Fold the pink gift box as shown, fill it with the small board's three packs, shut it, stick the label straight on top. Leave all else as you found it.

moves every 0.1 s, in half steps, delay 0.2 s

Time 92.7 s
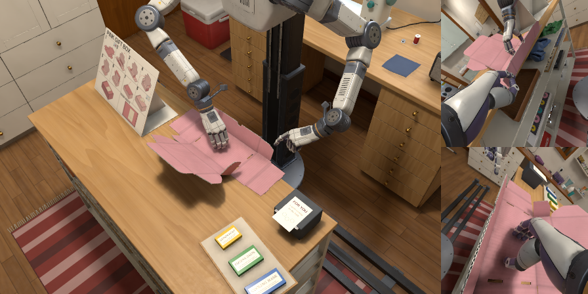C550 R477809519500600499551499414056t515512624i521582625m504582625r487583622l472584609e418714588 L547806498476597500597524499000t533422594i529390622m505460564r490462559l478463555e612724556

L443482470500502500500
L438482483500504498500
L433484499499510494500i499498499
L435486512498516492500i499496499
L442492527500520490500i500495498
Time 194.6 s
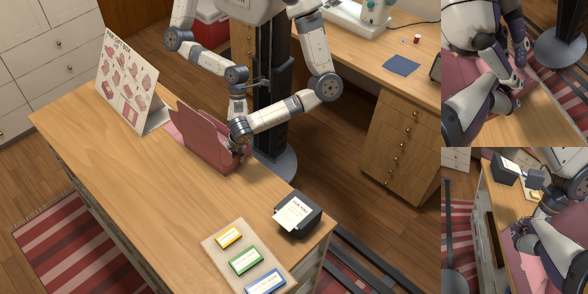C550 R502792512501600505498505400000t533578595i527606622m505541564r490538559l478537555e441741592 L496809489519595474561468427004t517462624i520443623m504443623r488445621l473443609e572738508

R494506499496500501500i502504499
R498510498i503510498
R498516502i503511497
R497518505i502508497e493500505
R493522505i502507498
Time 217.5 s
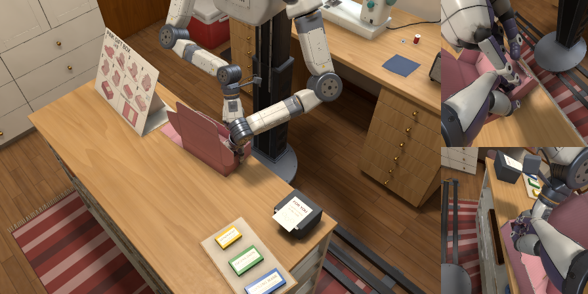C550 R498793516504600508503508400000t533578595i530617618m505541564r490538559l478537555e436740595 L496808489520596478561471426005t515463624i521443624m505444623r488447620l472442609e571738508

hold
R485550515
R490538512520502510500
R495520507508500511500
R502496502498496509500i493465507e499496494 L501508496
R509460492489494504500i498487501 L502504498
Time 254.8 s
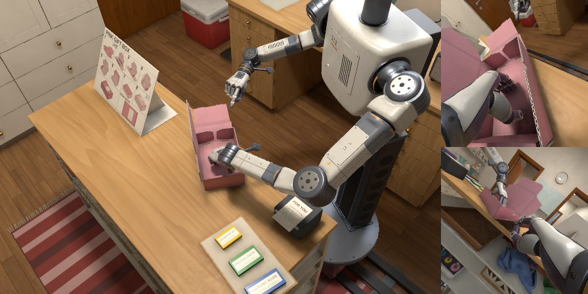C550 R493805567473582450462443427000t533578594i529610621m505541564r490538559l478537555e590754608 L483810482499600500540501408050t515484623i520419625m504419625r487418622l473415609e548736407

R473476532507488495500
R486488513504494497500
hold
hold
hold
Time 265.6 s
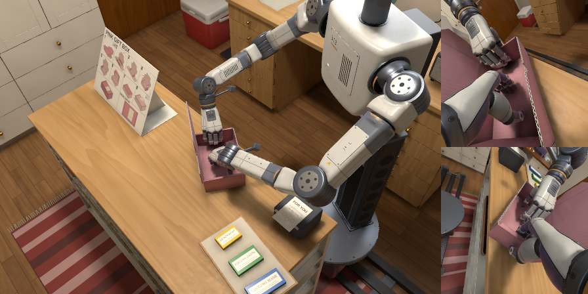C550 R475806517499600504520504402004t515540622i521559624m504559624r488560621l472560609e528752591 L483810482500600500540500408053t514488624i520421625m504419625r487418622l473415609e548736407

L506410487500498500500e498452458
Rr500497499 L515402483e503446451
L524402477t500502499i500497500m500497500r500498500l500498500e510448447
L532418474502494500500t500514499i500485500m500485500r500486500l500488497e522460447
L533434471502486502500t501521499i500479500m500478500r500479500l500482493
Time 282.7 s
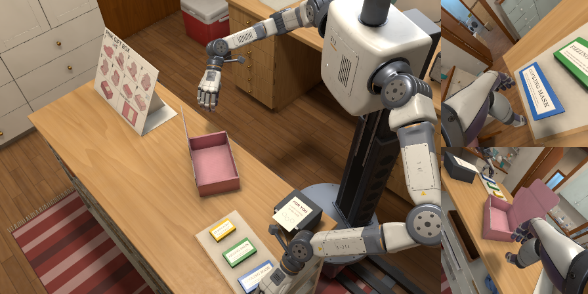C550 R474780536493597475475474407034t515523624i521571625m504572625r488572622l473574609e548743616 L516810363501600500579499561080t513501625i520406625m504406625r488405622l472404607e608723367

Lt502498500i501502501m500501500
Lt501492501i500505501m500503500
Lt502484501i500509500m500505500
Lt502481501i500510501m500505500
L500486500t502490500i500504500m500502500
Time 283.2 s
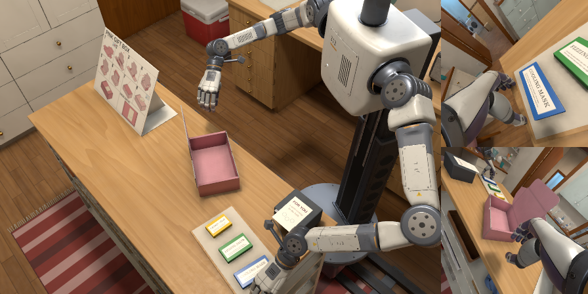C550 R474780536493597475475474407034t515523624i521571625m504572625r488572622l473574609e548743616 L513810366501600500579499561077t514499625i521407626m504407625r488405622l472404607e606725368

L503460495t501499499i500498500m500499500
L505446493498508502500t501504499
L504454499498520500500t500508500i501496500m500498500r500501500l500501500
L501470506500532500500t500510499i501496499r500502500l500502501
L496482509502536500500t500510499m500499500r500503500
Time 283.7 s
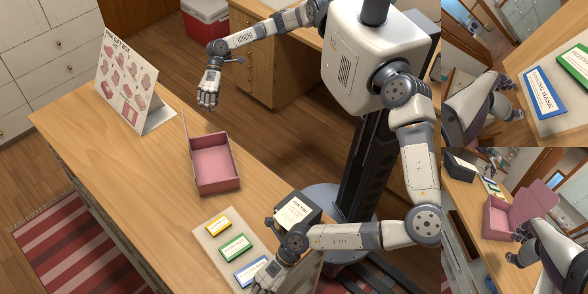C550 R474780536493597475475474407034t515523624i521571625m504572625r488571622l473574609e548743616 L513804366500600500580500560060t515487625i520413626m504410625r488405622l472404607e609722366

L492488512502538500500t500506499
L492488512500540500500
L494488511500540500500
L494488511500540500500
L494488511500538500500e491478494
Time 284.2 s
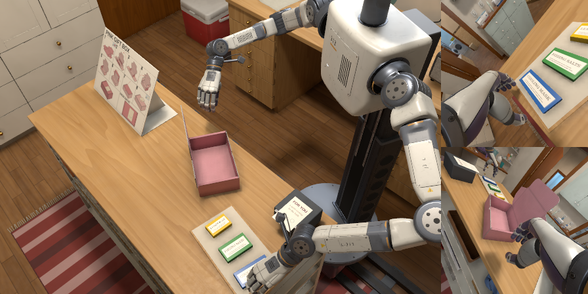C550 R474780536493597475475474407034t515523624i521571625m504572625r488571622l473574609e548743616 L513799368500600500594500533074t515498624i521409625m504409625r488408622l472406607e611716364

L494488511500540500500
L494488511500540500500
L494490511500538500500
L494490513500540500500
L494488511500540500500
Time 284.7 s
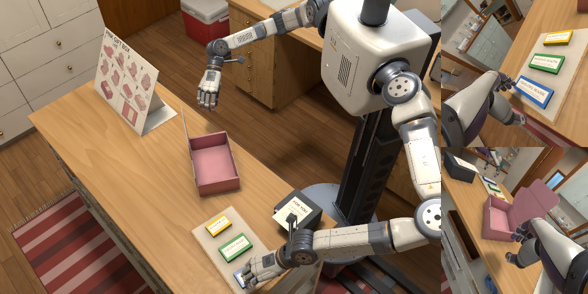C550 R474780536493597475475474407034t515523624i521571625m504572625r488572622l473574609e548743616 L511796371500600500600500499074t515498624i521409625m504408625r488408622l472406608e609712363

L492488514502540500500
L492488512500538500500
L492488514500540500500
L494490513500540500500
L494488511500540500500
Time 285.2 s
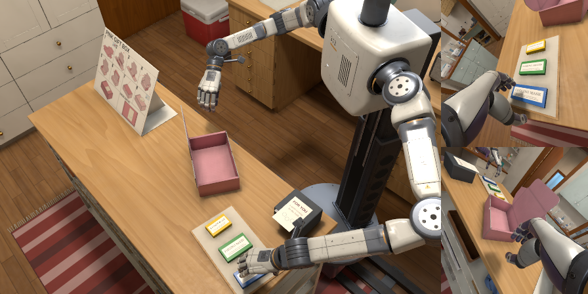C550 R474780536493597475475474407034t515523624i521571625m504572625r488571622l473574609e548743616 L509793374500600500594500466074t515498624i521409625m504408625r488408622l472406608e606712363

L494488511500540500500
L492488514500540500500
L492488512500540500500
L494490511500538500500
L494488511500538500500
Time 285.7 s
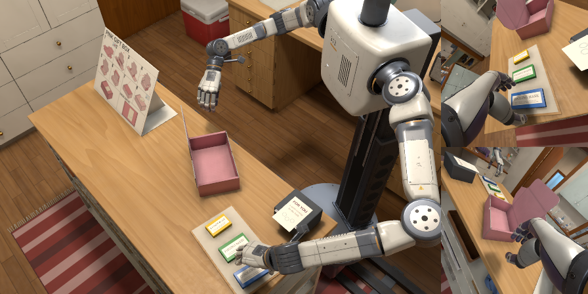C550 R474780536493597475475474407034t515523624i521571625m504572625r488572622l473574609e548743616 L508790377500600500577500436074t515498624i521409625m504408625r488408622l472406608e601715364

L496492511500532498500e471502506
L495492507500526498500e474498505
L497496505500516500500e484500503
L498498502502508500500
hold
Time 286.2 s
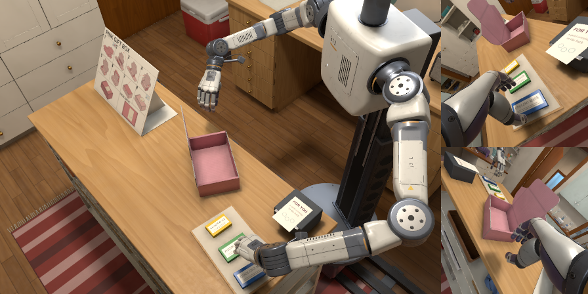C550 R474780536493597475475474407034t515523624i521571625m504572625r488571622l473574609e548743616 L507787380500600499555500416074t515498624i521409625m504408625r488408622l472406608e594716366

L500500500500500500500
hold
L500500500
L500504500t500498500i500501500r500502500l500502501
L502528498t500493500i500503500m500501500
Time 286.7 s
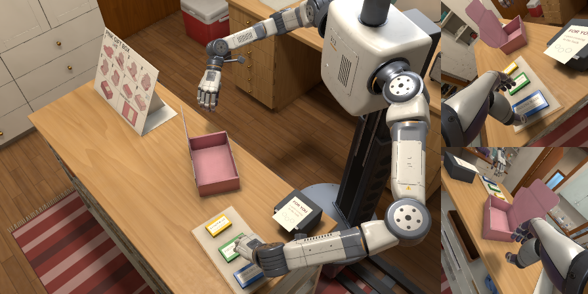C550 R474780536493597475475474407034t515523624i521571625m504572625r488572622l473574609e548743616 L506787381500600500551500414074t515498624i521409625m504408625r488408622l472406608e593716366

L502556498t500499500i500501500m500502500
L502578498
L500582498
L502572498
L500554500e484520513
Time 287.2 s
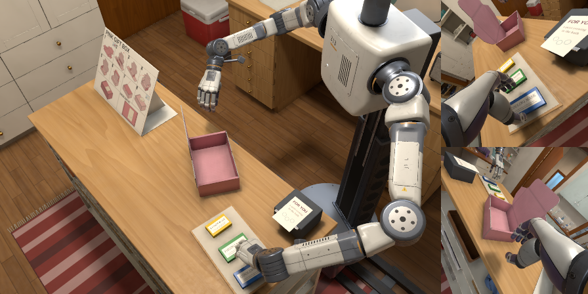C550 R474780536493597475475474407034t515523624i521571625m504572625r488571622l473574609e548743616 L507796380500600500552500414070t515495624i521410625m504410625r488410622l472408608e591721368

L500530500
L500510500
hold
Lt500494500i500505500m500505500r500505500l500505501
hold
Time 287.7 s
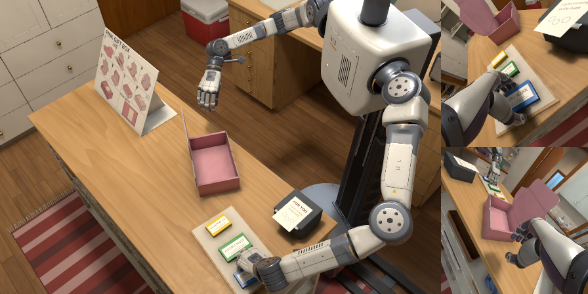C550 R474780536493597475475474407034t515523624i521571625m504572625r488571622l473574609e548743616 L507808380500600500552500414071t515496624i521410625m504410625r488410622l472408608e588726371

Lt500495500i500505500m500505500r500505500l500505500
Lt500495500i500505500m500505500r500505500l500505500
Lt500495500i500505500m500505500r500505500l500505500
Li500505500m500505500r500505500l500505500
Lt500496500i500505500m500505500r500505500l500505500
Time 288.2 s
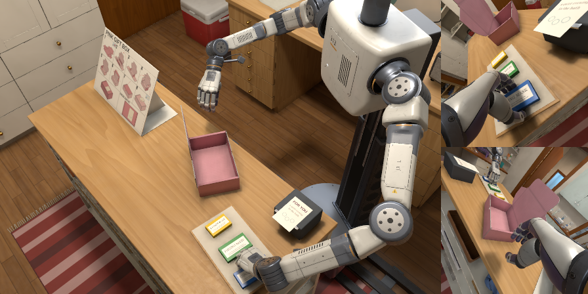C550 R474780536493597475475474407034t515523624i521571625m504572625r488571622l473574609e548743616 L507808380500600500552500414058t515490624i521416625m504417625r488416622l473416609e588726371

Lt500501500i500501500m500501500r500506500
Lt500493500i500502500r500501500
Lt501485498i500505499m500502499r500501500
Lt501480497i500508499m500504499
Lt500483498m500505499r500502499
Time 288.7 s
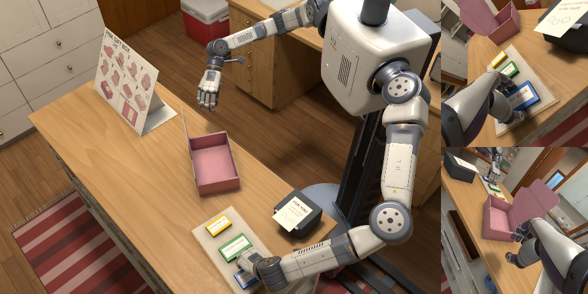C550 R474780536493597475475474407034t515523624i521571625m504572625r488571622l473574609e548743616 L507808380500600500552500414053t515489624i521421625m504420626r488422622l472422609e588726371

Lt500483498i499511499m500507499l500502500
hold
Ll500502500
Lt500482497i500510499r500502500
L500484500
L500454500
L498422500
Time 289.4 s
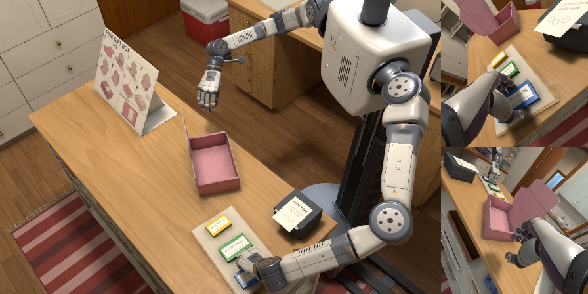C550 R474780536493597475475474407034t515523624i521571625m504572625r488572622l473574609e548743616 L507808380500600500552500414050t516486624i521421625m504421625r488421621l472425609e588726371

L498400502
L497400515500498500500
L492414530500494500500t499482497e513460483
L484438556502486498500
L476460578500476500500
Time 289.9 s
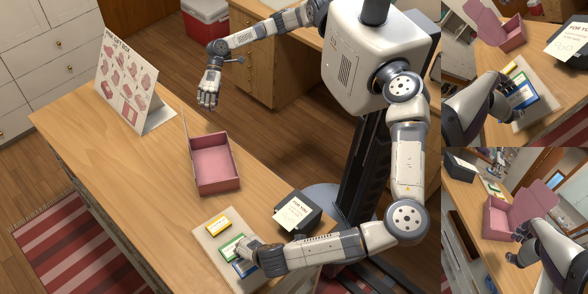C550 R474780536493597475475474407034t515523624i521571625m504572625r488572622l473574609e548743616 L506787382500600500552500415050t516486624i521421625m504421625r488421621l472425609e593718366

L473482595500468500500
L469492606500466500500
L469496612502466500500
L467498616502466502500e459500510
L467498616502464502500e450506516
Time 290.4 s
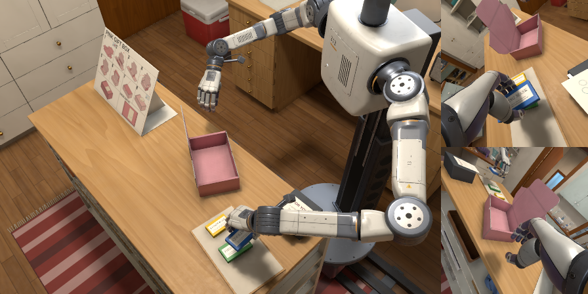C550 R474780536493597475475474407034t515523624i521571625m504572625r488571622l473574609e548743616 L500780403501600499570499429050t515486624i521421625m504421625r488421622l472425609e593714365

L467496614500464500500
L467498614500464500500
L467498612500464500500
L467498612500464500500
L467498612500462502500
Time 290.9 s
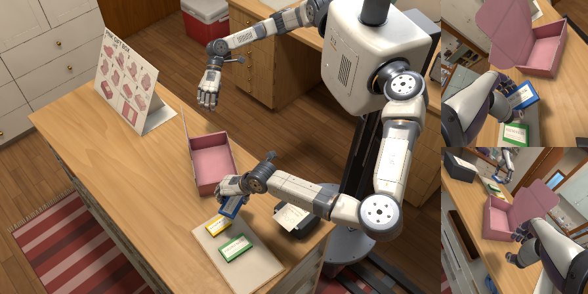C550 R474780536493597475475474407034t515523624i521571625m504572625r488572622l473574609e548743616 L492780432501600500588499453050t515486624i521421625m504421625r488421622l472425609e580717370

L467500612500460502500
L467500612500458500500
L467498612500458500500e417540597
L467500612500458500500e419532607
L468502610500460500500e426528614
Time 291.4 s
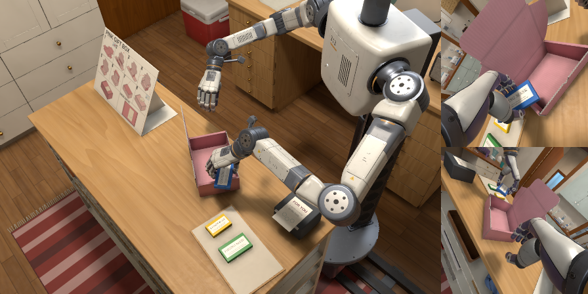C550 R474780536493597475475474407034t515523624i521571625m504572625r488572622l473574609e548743616 L484779460501600500599500485050t515486624i521421625m504421625r488421622l472425609e561730387

L470508608500460500500e436526622
L476528586498468500500e457524606
L485558560498480500500e483528579
R500500500 L493580526498490500500e504532544
L498588509e515532524
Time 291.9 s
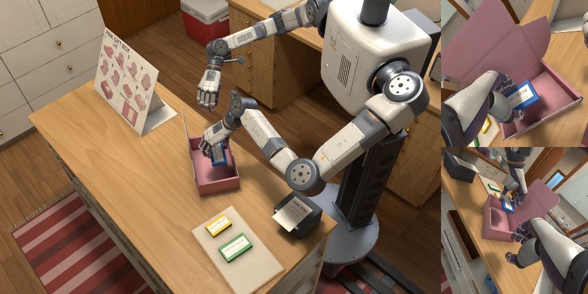C550 R474780536493597475475474407034t515523624i521571625m504572625r488572622l473574609e548743616 L476783485501600500599499517050t515486624i521421625m504421625r488421622l472425609e544737415

L500582500e517528513
L502572500
L500558500
L500548500
L500536500t499491499i500505499m500503499r500501500
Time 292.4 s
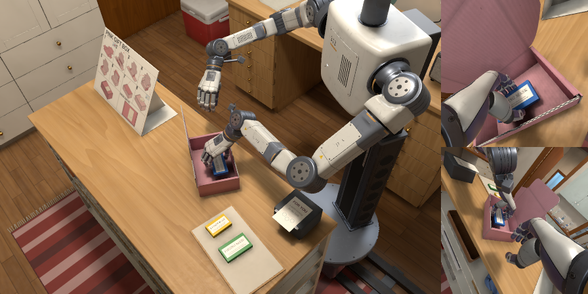C550 R474780536493597475475474407034t515523624i521571625m504572625r488572622l473574609e548743616 L476803487501600500598499520050t515486624i521421625m504421625r488421622l472425609e546744423

L502518500t499500500i500501500m500501500r500501500
L500504500t500502500i500498500m500498500r500498500l500498500
Lt500503500i500495500m500496500r500495500l500495500
Lt501507500i500491500m500491500r500491500l500488500
Li500493500m500493500l500487500
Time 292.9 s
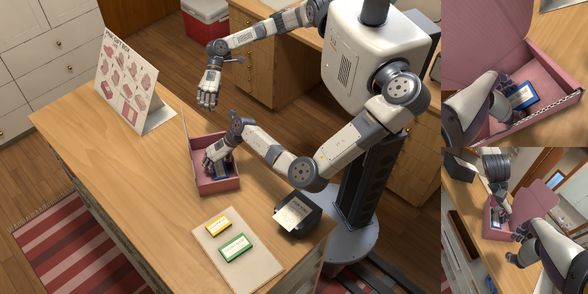C550 R474780536493597475475474407034t515523624i521571625m504572625r488571622l473574609e548743616 L476809487500600500598500519054t515489624i521419625m504419626r487420622l472424609e548747425

Lt500504500i500497500
hold
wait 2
L500470500
L500440500e488478482
L500410498t500499500e481466477
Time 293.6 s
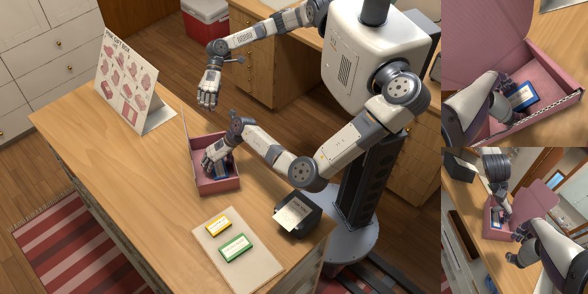C550 R474780536493597475475474407034t515523624i521571625m504572625r488571622l473574609e548743616 L476809487500600500598500519068t515495624i521412625m504412626r487412622l472410609e548747424

L500402492t500505500i500494500m500494500r500494500l500495498e483464473
L504408479500504500500e490466461
L511424461500510500500e502468445
L516448436500522500500t500502500e519470419
L520468415500532498500e538470399
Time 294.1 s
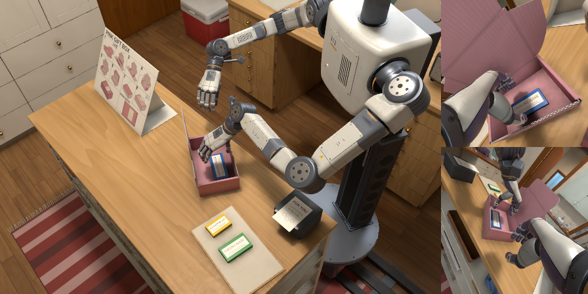C550 R474780536493597475475474407034t515523624i521571625m504572625r488571622l473574609e548743616 L476789486500600500598500519076t515498624i521407625m504407626r487407622l472406607e545740419

L525484397500538498500e556470387
L528490391502538500500e566466390
L529496388502538500500e575462394
L528496389500538500500e576456406
L526496391500538500500
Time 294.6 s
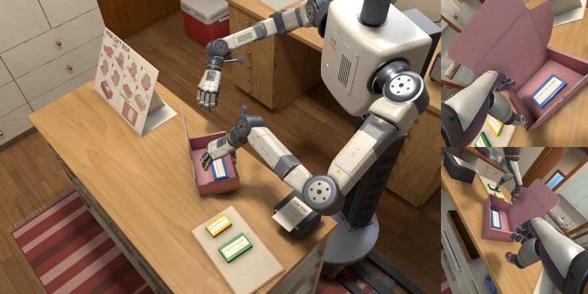C550 R474780536493597475475474407034t515523624i521571625m504572625r488571622l473574609e548743616 L481781465500600500600500493079t515500624i521406625m504406626r487406622l472405607e555732395

L525500395500538498500
L521504398500540498500
L516508403500540500500
L513512410502540500500
L511516410500540500500
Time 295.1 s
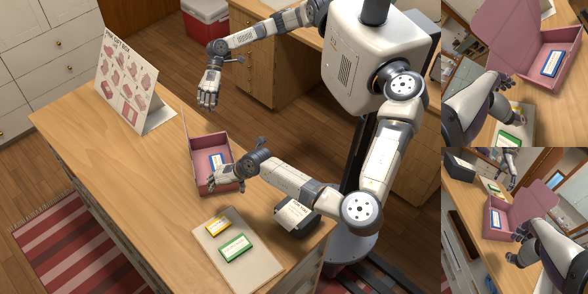C550 R474780536493597475475474407034t515523624i521571625m504572625r488571622l473574609e548743616 L487780440500600500593500464079t515500624i521406625m504406626r487406622l472405607e572721375

L510518413500540500500
L510518417500538500500
L509518419500538500500
L508516425500536500500
L506512438500532500500
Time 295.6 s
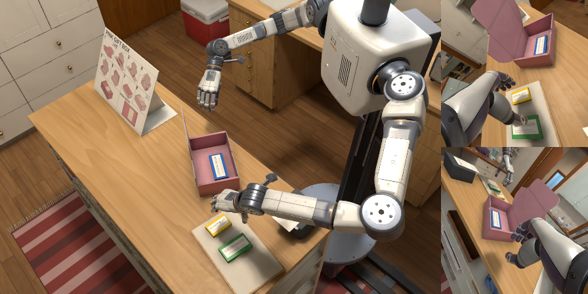C550 R474780536493597475475474407034t515523624i521571625m504572625r488572622l473574609e548743616 L491784416500600500573500432079t515500624i521406625m504406626r487406622l472405607e581716370

L505510454500524500500
L503506475500514500500
L502502489
hold
hold
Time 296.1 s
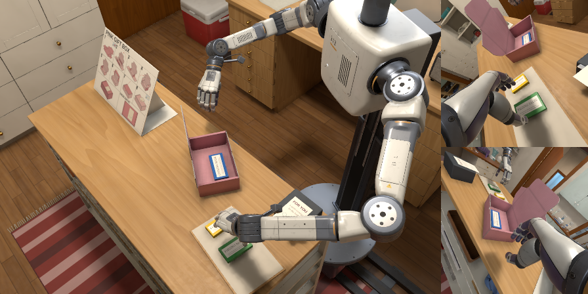C550 R474780536493597475475474407034t515523624i521571625m504572625r488572622l473574609e548743616 L492787402500600500556501417079t515500624i521406625m504406626r487406622l472405607e581719370

L501528496t500499500i500501500r500502500l500502501e494504503
L503556493t500494501i500503501m500501500
L505580493t500499500i500501500m501500500
L503584495t500494500i500503500m500502500
L502574498t500489500i500506500m500504500
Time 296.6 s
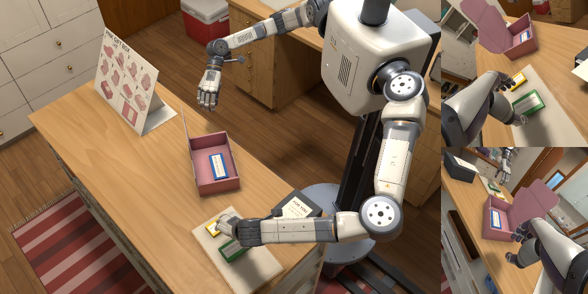C550 R474780536493597475475474407034t515523624i521571625m504572625r488571622l473574609e548743616 L492792401500600500555500417077t515499625i521407626m504406626r487407622l472406607e580720371

L500554500t500502500i500499500m499500500
L500528500m500500499
Lm500499500
L500500500
Lt500497500i500504500m500505501r500505500l500504501
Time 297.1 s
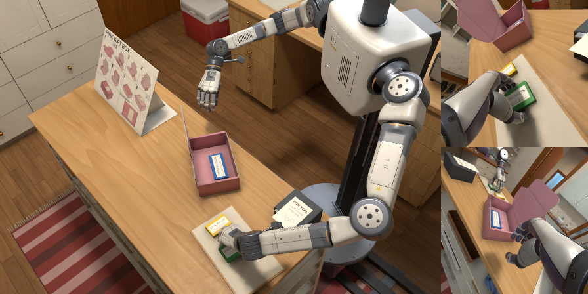C550 R474780536493597475475474407034t515523624i521571625m504572625r488572622l473574609e548743616 L493808400500600500555500417072t515496625i521409626m504408625r487408622l472407608e578728376

Lt500497500m500505500
Li500504500m500505500r500505500l500506501
Lt500497500i500504500m500505500r500505500l500507500
Li500504500m500505500r500505500
Lt500497500i500504500m500505500r500505500l500505500
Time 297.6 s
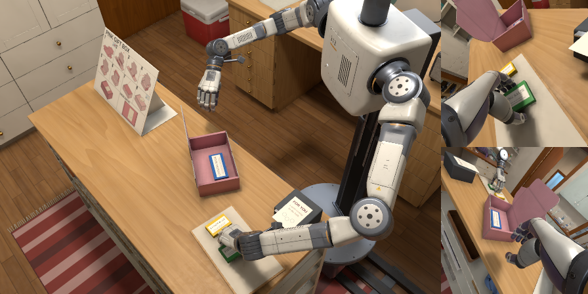C550 R474780536493597475475474407034t515523624i521571625m504572625r488571622l473574609e548743616 L493808400500600500555500417067t515495625i521413626m504413626r488413622l472413609e578728376

Lt500497500i500504500m500505500r500505500l500506500
Li500504500m500505500r500505500l500506500
Lt500497500i500505500m500506500r500505500l500506500
Lt500501500i500505500m500502500r500505500l500506500
Li500505500m500500499r500500499l500506500
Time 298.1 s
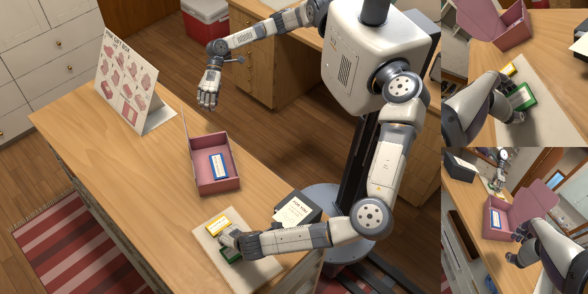C550 R474780536493597475475474407034t515523624i521571625m504572625r488572622l473574609e548743616 L493808400500600500555500417057t515492625i521419626m504421626r488421622l472423609e578728376

Li500501500m500502500r500501500l501500500
Lt500492499i500502499m500503499
Lt501484499i500505499m500505499l500497500
Lt501481499i500508499m500505499r500502500
Lt500483499r500503499
Lt500482498i500511499m500508499l500502500
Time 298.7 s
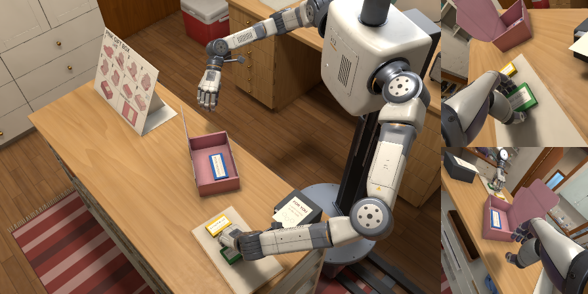C550 R474780536493597475475474407034t515523624i521571625m504572625r488571622l473574609e548743616 L493808400500600500555500417054t516491624i521422625m504423625r487423622l473426609e578728376

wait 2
Lt500481498
L500484500
L500456500
L498422500e510458476
L500402502e511446471
L500402510500498498500
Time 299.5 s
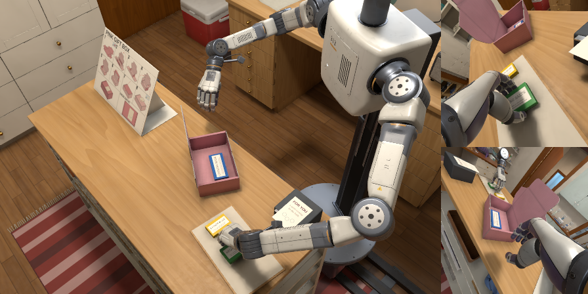C550 R474780536493597475475474407034t515523624i521571625m504572625r488572622l473574609e548743616 L493804400500600500555500417053t516491625i521423626m504424626r487424621l472428609e579727374

L498414523500494498500
L494436542500486500500
L493458558500472500500
L492478573500464500500
L490490583500460500500
